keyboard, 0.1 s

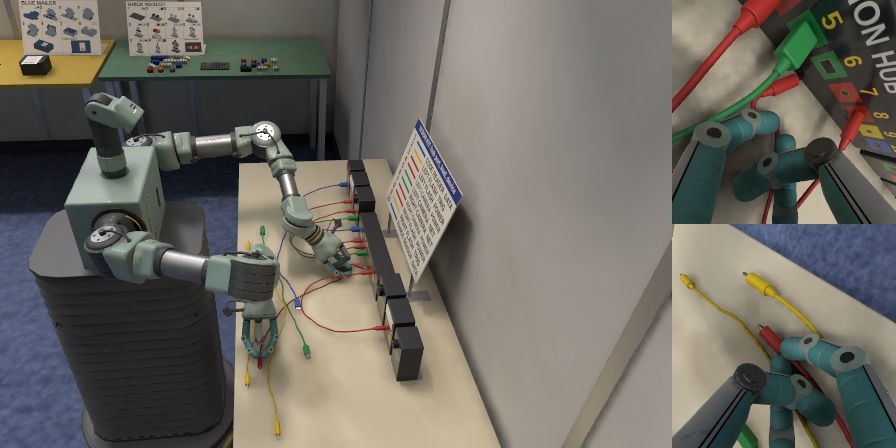R -152 1111 905, 6 73 -68, -5 68 73, 14, tips 0 29 102, 8 1 144, -9 2 144. L 86 1110 1241, 68 73 -5, 73 -68 -6, 21, tips 0 -29 103, 12 -6 146, -13 -6 147. Base. Camera 1127, 2 60 80, 100 -4 0

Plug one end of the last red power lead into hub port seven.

R> x14 L> z2
